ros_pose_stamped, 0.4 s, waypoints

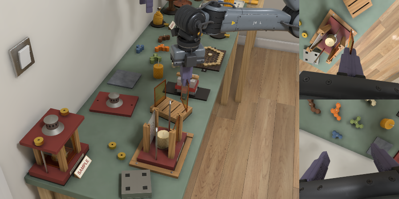R 218 -325 265, 0 0 -100, 0 100 0, 94. L 262 265 248, 0 0 -100, -99 11 0, 2. Base. Camera 639 1112 869, -23 -76 -60, -96 29 0
right_pose: {position: {x: 0.2182, y: -0.3248, z: 0.2654}, orientation: {x: 0.000, y: 1.000, z: 0.001, w: 0.000}}
right_gripper: {position: 0.0940}
left_pose: {position: {x: 0.2621, y: 0.2649, z: 0.2475}, orientation: {x: -0.666, y: 0.746, z: -0.001, w: 0.000}}
left_gripper: {position: 0.0020}
base: {forward: 0.0000, left: 0.0000, turn_left: 0.000}

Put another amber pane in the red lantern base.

right_pose: {position: {x: 0.2180, y: -0.3255, z: 0.2655}, orientation: {x: 0.000, y: 1.000, z: 0.000, w: 0.000}}
left_pose: {position: {x: 0.3043, y: 0.3268, z: 0.2568}, orientation: {x: -0.854, y: 0.520, z: -0.002, w: 0.002}}
left_gripper: {position: 0.0000}
